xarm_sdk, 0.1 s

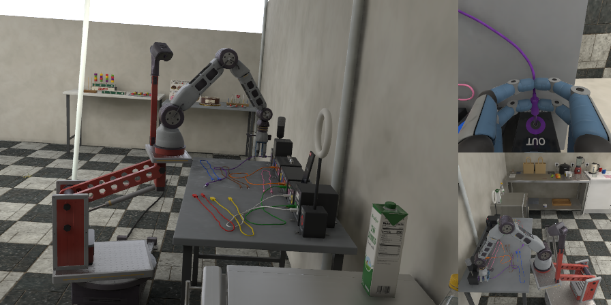R 808 -6 844, -3 0 -100, 26 97 -1, 0, tips 18 -7 131, 18 6 132, -18 12 130, -18 -12 131. Base. Camera -95 -2401 1420, 28 94 -21, 96 -27 7
arm.set_servo_cartesian([808.2, -6.4, 844.4, -179.6, -1.5, 165.1])
arm.set_gripper_position(0)
arm.move_thumb(17.9, -6.5, 131.4)
arm.move_index(18.4, 6.1, 131.6)
arm.move_middle(-18.4, 11.9, 130.4)
arm.move_ring(-18.4, -12.4, 130.6)
base.move(0.0, 0.0, 0.0)

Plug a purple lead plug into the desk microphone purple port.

arm.set_servo_cartesian([813.1, -7.7, 844.4, -179.6, -1.4, 165.1])
arm.move_thumb(19.0, 19.4, 105.4)
arm.move_index(18.4, -31.0, 91.2)
arm.move_middle(-18.4, -24.1, 94.9)
arm.move_ring(-18.4, 24.1, 95.1)
base.move(0.0, -0.1, 0.0)
